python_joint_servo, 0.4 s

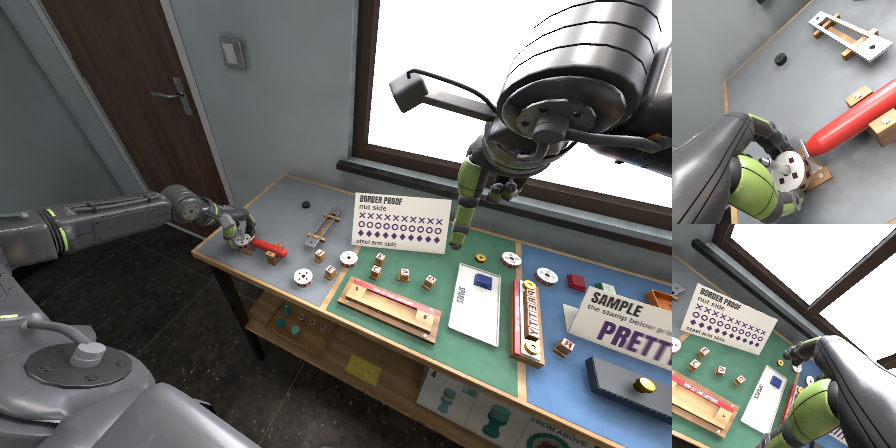R joints 110 18 -76 108 -104 103 -93, 427 6 327, 0 0 -100, 100 0 0, 96, tips 15 -12 123, 23 105 124, 6 106 125, -10 40 66, -21 39 60. L joints 35 87 -55 94 78 -33 11, 450 508 25, 0 0 -100, -100 1 0, 38, tips 15 -19 124, 24 -73 125, 6 -72 125, -10 -43 56, -22 -42 51. Torso joints 389. Base. Camera 97 40 563, 66 33 -67, 44 -90 0
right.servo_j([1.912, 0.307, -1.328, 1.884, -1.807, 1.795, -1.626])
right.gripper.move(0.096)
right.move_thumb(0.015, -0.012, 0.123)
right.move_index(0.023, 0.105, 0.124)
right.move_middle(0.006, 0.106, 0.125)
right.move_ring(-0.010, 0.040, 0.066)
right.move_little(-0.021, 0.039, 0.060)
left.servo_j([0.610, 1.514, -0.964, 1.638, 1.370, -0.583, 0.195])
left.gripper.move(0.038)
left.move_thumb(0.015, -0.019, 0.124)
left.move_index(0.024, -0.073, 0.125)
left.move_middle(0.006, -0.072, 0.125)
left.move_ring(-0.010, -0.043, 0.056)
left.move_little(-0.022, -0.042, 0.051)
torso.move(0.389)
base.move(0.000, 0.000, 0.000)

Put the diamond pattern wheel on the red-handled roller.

right.servo_j([1.894, 0.382, -1.442, 1.855, -1.856, 1.678, -1.680])
right.gripper.move(0.071)
right.move_thumb(0.015, 0.003, 0.124)
right.move_index(0.024, 0.091, 0.126)
right.move_middle(0.006, 0.090, 0.125)
left.servo_j([0.633, 1.537, -0.944, 1.661, 1.392, -0.626, 0.190])
left.gripper.move(0.045)
left.move_thumb(0.015, -0.014, 0.124)
left.move_index(0.024, -0.077, 0.125)
left.move_middle(0.006, -0.077, 0.126)
left.move_little(-0.021, -0.041, 0.051)
